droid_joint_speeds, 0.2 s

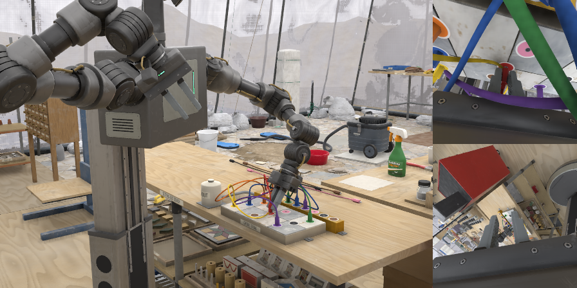R joints 146 85 -96 138 -79 36 34, 356 -362 502, 37 47 -80, -70 -42 -57, 24. L joints 48 60 -80 107 -63 6 8, 313 299 62, -28 -47 -84, 86 -51 -1, 13. Torso joints 911. Base. Camera 882 -1325 659, -42 88 -21, 90 43 -2

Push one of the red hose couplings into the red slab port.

[-0.01, -0.03, -0.01, -0.01, 0.02, -0.02, 0.02, 0.78, -0.06, -0.06, -0.03, -0.16, 0.05, 0.01, -0.12, 1.00, -0.002, 0.000, 0.000, 0.00]
